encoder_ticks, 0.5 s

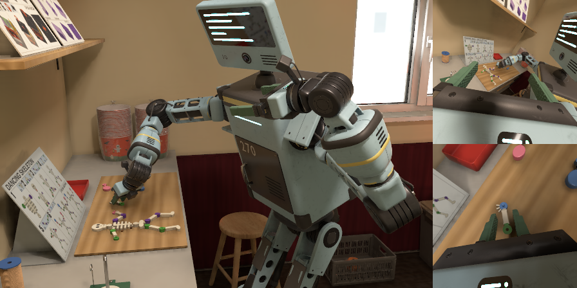R joints 100 53 -117 105 -139 88 136, 475 -435 852, 25 -64 -72, -93 -36 0, 33. L joints 44 69 28 113 -39 78 -9, 335 336 1354, 30 -94 -16, -90 -33 27, 110. Torso joints 471. Base. Camera 868 1187 1528, -44 -86 -27, -89 46 -2
3187,2653,711,3238,464,3052,3592,33,2549,2833,2366,3332,1603,2936,1949,110,471,0,0,2048

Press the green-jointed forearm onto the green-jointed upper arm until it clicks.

3180,2648,712,3230,464,3050,3598,0,2549,2833,2366,3331,1603,2936,1949,110,471,0,0,2048
